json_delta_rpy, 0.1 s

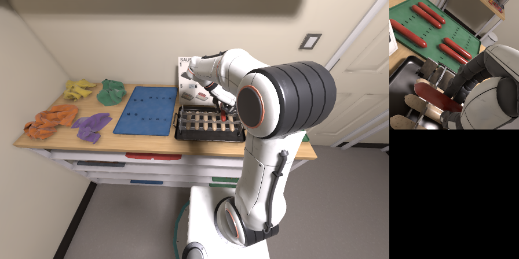R 565 28 989, 1 -3 -100, 0 -100 3, 21, tips 22 45 176, 34 87 178, 9 87 178, -14 61 79, -32 60 72. Base. Head 3 53. Camera 15 160 1535, 60 3 -80, 5 -100 0

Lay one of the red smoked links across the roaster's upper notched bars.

{"arm": {"position": {"x": 0.2, "y": 22.5, "z": 0.1}, "rotation": {"roll": 0.2, "pitch": 0.4, "yaw": -0.1}, "grip": 0.04}}
